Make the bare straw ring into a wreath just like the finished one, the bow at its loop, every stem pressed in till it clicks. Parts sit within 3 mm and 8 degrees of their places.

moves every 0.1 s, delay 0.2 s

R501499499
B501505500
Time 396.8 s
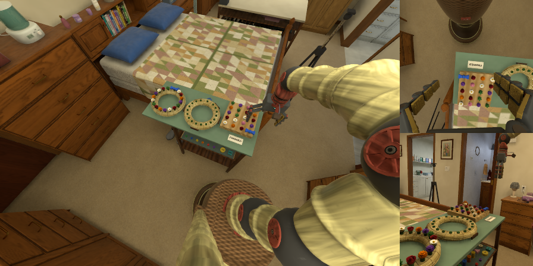C563 R580650342500600500404500527132e554528255

B505516500
R498498499 B510531500
B513544501
B515551501
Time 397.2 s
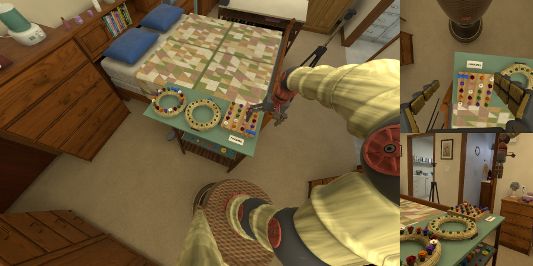C563 R579650343500600501404499528132e551528257

B516553501
R502498497 B516549501
B513540501
B508526501
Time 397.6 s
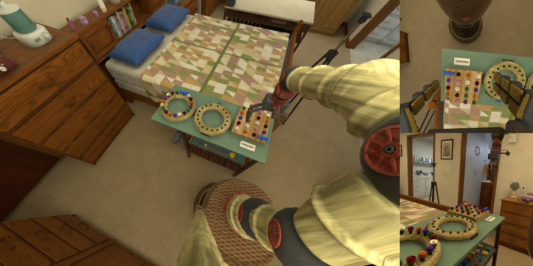C563 R581650342501600500404501527132e555528254

B503511500
hold
hold
hold
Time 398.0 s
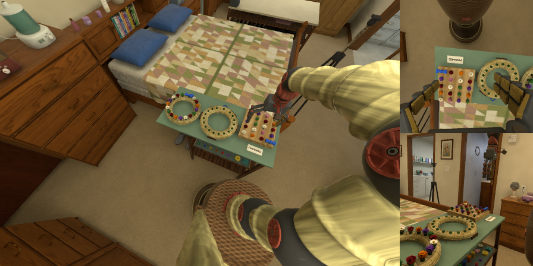C563 R582650341500600500404500528132e555528253

hold
hold
hold
hold
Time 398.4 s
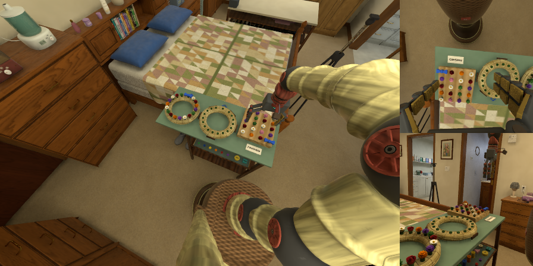C563 R580650342500600500404500527132e554528255

hold
hold
R501499499500500500460
R502501499500498500460
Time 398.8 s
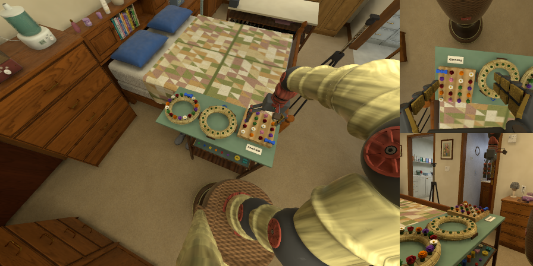C563 R580650342500600500404500527132e554528255

R505503499500496500460
R509507498500492500500
R513511498500488500500
R517515498500484500460
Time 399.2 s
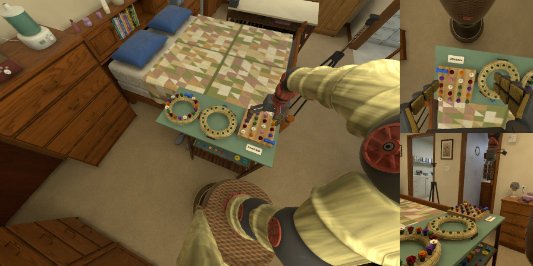C563 R582652342500600500402500521129e555528256

R520517499501482500460
R521519498501481500460
R521519498500480500460
R521519498500480500460
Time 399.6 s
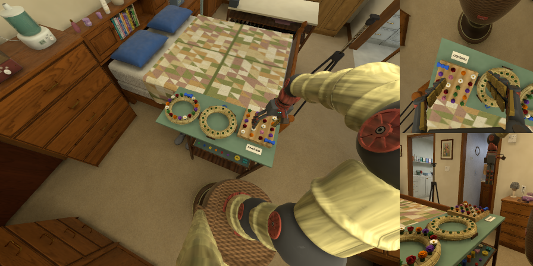C563 R590659342500600500400500496095e558530261

R521519499500480500464
R521518499501480499500
R521518498501481499500
R521518498500481500500
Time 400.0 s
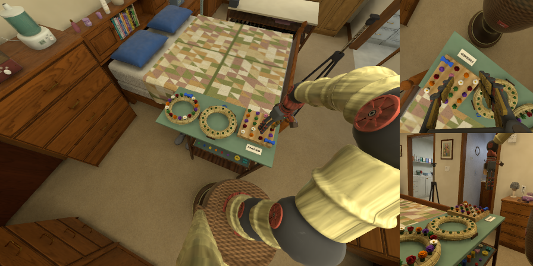C563 R598668341500600500406500467058e563533267

R520519498500480500500
R521519499501480499500
R520519499501480499500
R520518498500481500500
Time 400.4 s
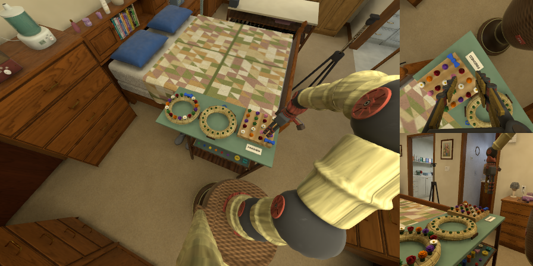C563 R607677341499600500419500441050e569537273

R520518498500481500500
R521519499500480499500
R519518499501480499500
R516515499501484500500
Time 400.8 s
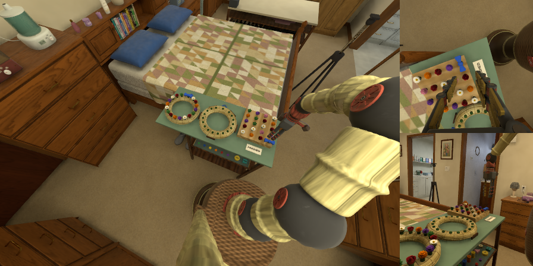C563 R616685341499600500440499420050e576542279

R513511499500487500500
R509508499500491499500
R505504499500495499500
hold
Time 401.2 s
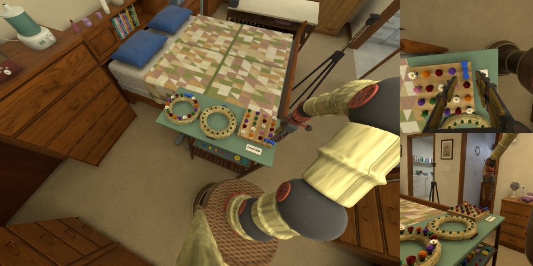C563 R622691341499600500457499410050e580546282

hold
R499498499
hold
hold
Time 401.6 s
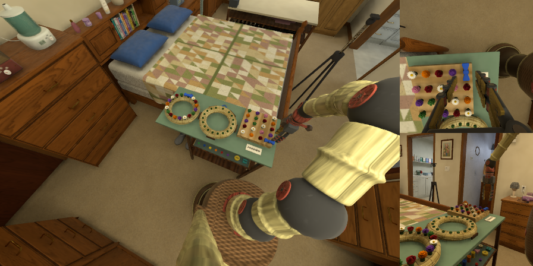C563 R622692341500600500458499409050e581546282

hold
R499498499
R499497499
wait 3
R499503499500499500486
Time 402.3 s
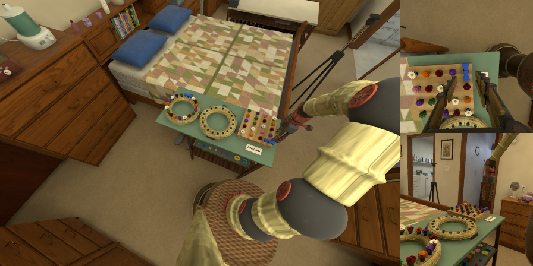C563 R622691341500600500458500409050e581546282

R499508499
R499515500
R499520501
R499526501501500500500
R500528500
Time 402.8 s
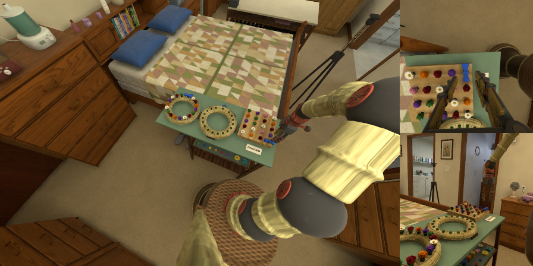C563 R622696341500600499459499409041e583549286

R500527499
R499524499
R499518499
R499511499
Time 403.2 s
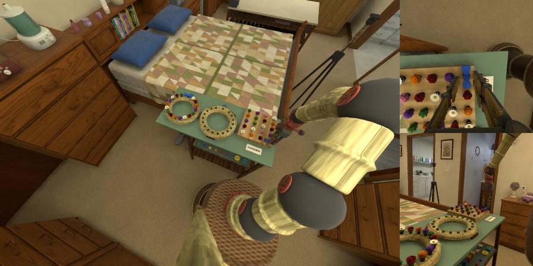C563 R622709341499600500459500409036e587556291

R500504499
R499500499
hold
R499498499500500500484
